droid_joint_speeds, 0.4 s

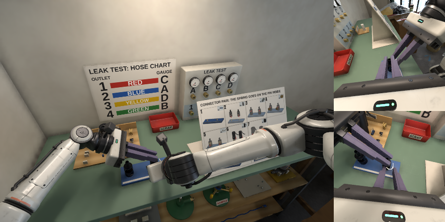R joints 79 32 -107 113 -149 67 -90, 525 -79 47, 63 11 -77, 17 -99 -1, 24. L joints 49 11 -42 59 92 -73 -73, 549 -60 82, -6 -86 -51, -100 7 0, 12. Torso joints 390. Base. Camera 156 -20 557, 80 -19 -56, -23 -97 0

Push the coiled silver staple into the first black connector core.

[-0.04, -0.08, 0.03, 0.06, -0.03, 0.23, 0.20, 0.86, 0.00, 0.00, 0.00, 0.00, 0.00, 0.00, 0.00, 0.93, 0.000, 0.000, 0.000, 0.000]
